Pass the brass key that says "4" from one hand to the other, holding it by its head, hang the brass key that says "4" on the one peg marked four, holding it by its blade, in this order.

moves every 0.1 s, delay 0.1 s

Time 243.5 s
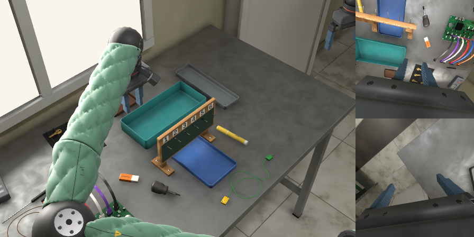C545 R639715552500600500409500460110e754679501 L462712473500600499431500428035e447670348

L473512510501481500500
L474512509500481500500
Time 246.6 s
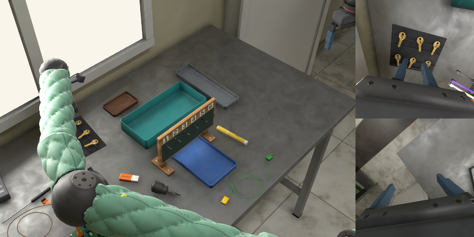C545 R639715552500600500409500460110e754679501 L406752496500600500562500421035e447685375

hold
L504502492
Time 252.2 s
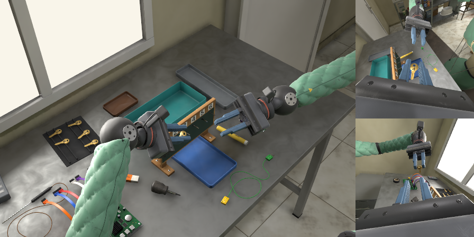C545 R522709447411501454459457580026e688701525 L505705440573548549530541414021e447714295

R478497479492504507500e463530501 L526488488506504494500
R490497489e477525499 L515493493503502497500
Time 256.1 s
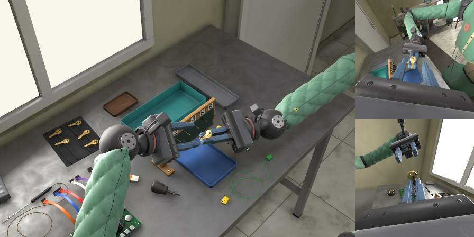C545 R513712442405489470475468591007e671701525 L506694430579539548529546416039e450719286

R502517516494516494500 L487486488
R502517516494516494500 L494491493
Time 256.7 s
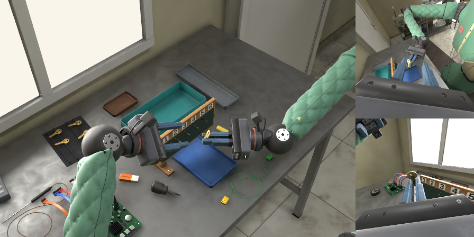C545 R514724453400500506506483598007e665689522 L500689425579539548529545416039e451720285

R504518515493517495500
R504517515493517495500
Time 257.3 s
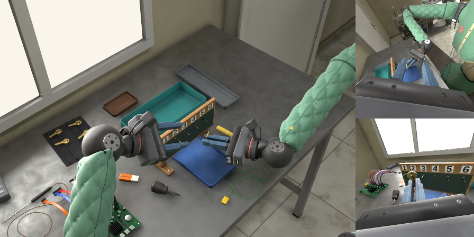C545 R516736462409514538538493592007e657689520 L500689425579539548529545416039e451720285

R505517515493517495500 Le500501502
R503516516494517494500
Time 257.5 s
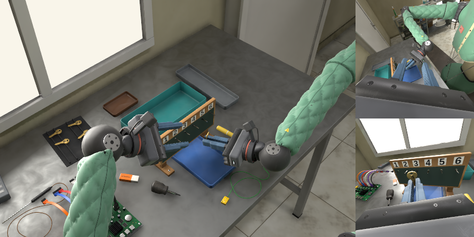C545 R517740466414520548548497588007e653690520 L500689425579539548529545416039e451720285

R500516519494516494500
R498511517494514495500
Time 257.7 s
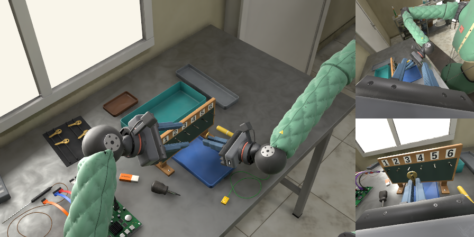C545 R518744470422526557559498581007e649692519 L500689425579539548529546416039e451720285

R498508515495512496500
R499504509497507498500
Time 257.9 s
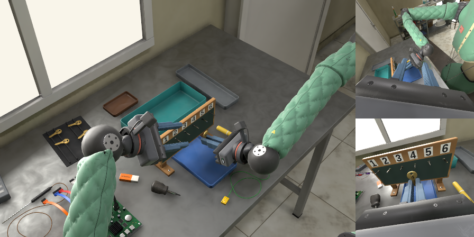C545 R517748474431533565569500573007e645694518 L500689425579539548529545416039e451720285

R500501504
hold
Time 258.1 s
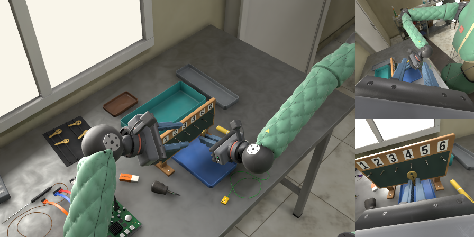C545 R516749476434535567571500570007e644695518 L500689425579539548529545416039e451720285

hold
hold
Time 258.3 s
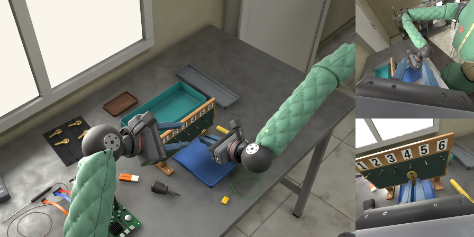C545 R516749476434535567571500570007e644695518 L501689425579539548529545416039e451720285

hold
R498498501
R496497502
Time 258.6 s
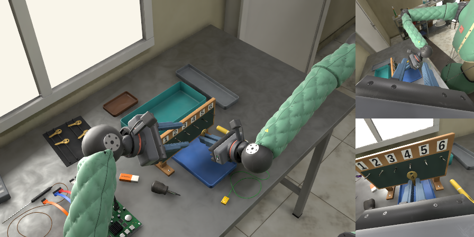C545 R516749476434535567571500570007e644695518 L500689425579539548529545416039e451720285

R495498504
R495499505
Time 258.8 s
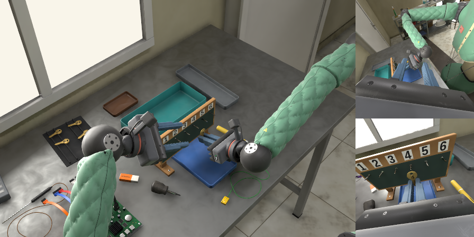C545 R515748477434535567571500570007e644695518 L500689425579539548529545416039e451720285

R495500505
R495500505
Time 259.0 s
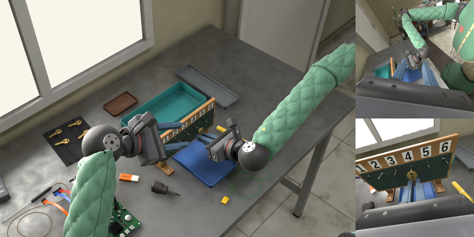C545 R514749478434535567571500570007e644695518 L500689425579539548529545416039e451720285

R495500505
R496500505
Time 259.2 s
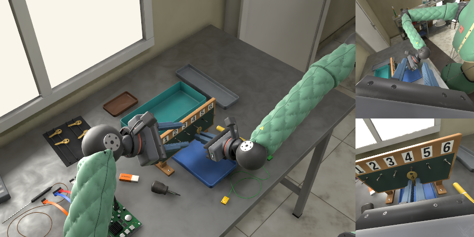C545 R512749480434535567571500570007e643695518 L500689425579539548529545416039e451720285

R498499504
R499499503
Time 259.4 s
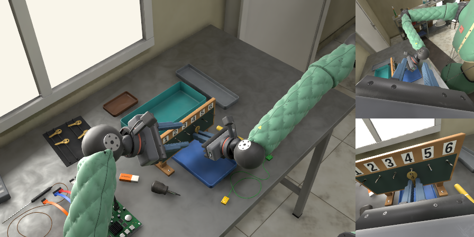C545 R511749481434535567571500570007e643696518 L500689425579539548529545416039e451720285

hold
hold
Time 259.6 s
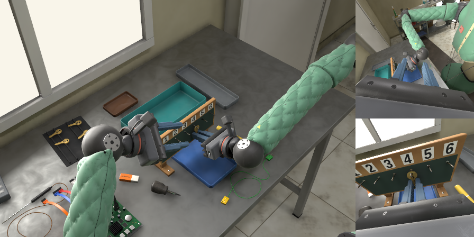C545 R511749481434535567571500570007e643696518 L500689425579539548529545416039e451720285

hold
R501498499500500500521
hold
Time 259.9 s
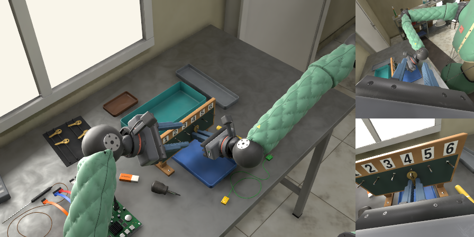C545 R510750481434535567571500570007e643696518 L500689425579539548529545416039e451720285

hold
hold
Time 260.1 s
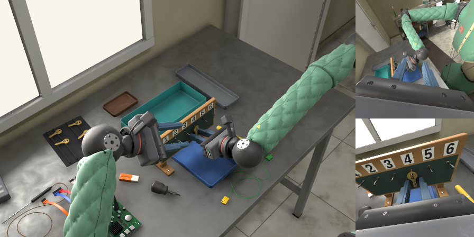C545 R510749481434535567571500570028e643696518 L500689425579539548529545416039e451720285

R504497497
R508495492
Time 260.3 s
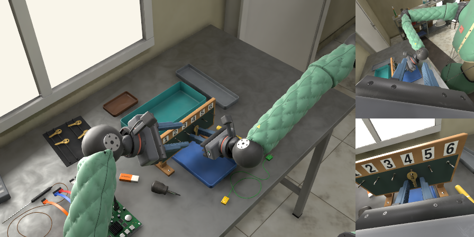C545 R511749481434535567571500570028e643696518 L500689425579539548529545416039e451720285

R514492486
R520489481
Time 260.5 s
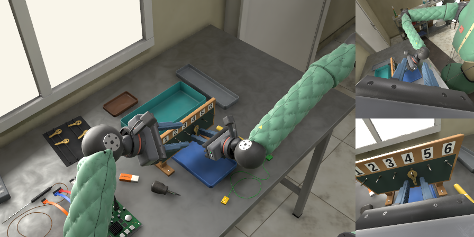C545 R513748478434535567571500570028e644695518 L500689425579539548529545416039e451720285

R523487478
R524486476
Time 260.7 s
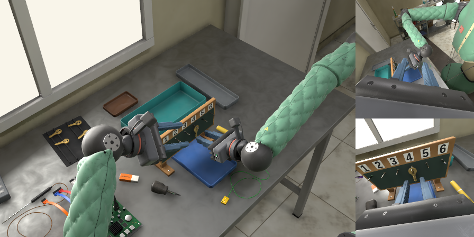C545 R517746475434535567571500570028e644694518 L500689425579539548529545416039e451720285

R521488479
R517491483
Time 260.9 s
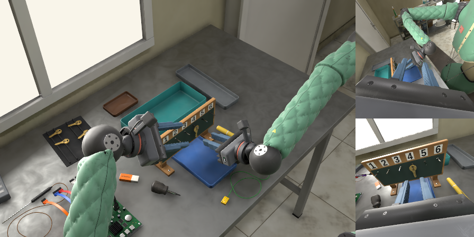C545 R522743470434535567571500570028e645692518 L500689425579539548529545416039e451720285

R511494490
R505496496
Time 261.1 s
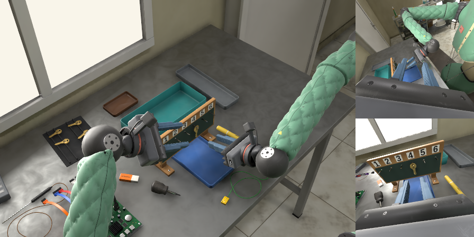C545 R525742467434535567571500570028e645691518 L500689425579539548529545416039e451720285

hold
hold
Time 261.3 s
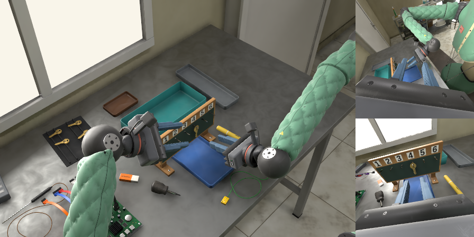C545 R525742466434535567571500570028e645691518 L500689425579539548529545416039e451720285

hold
hold
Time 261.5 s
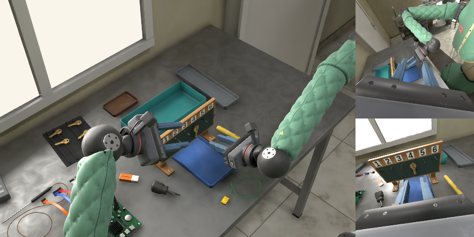C545 R525742466434535567571500570028e645691518 L500689425579539548529545416039e451720285

hold
hold
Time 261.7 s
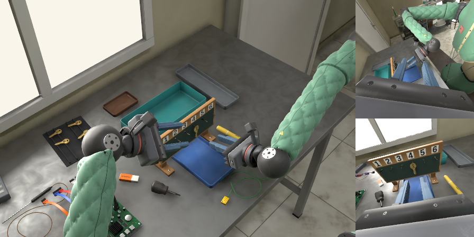C545 R525742466434535567571500570028e645691518 L500689425579539548529545416039e451720285

hold
hold
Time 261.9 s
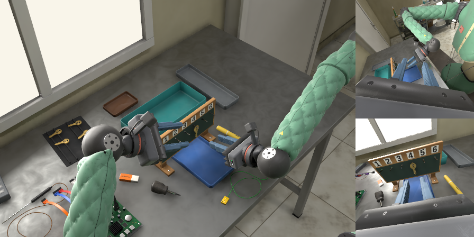C545 R525742466434535567571500570028e645691518 L500689425579539548529545416039e451720285

done
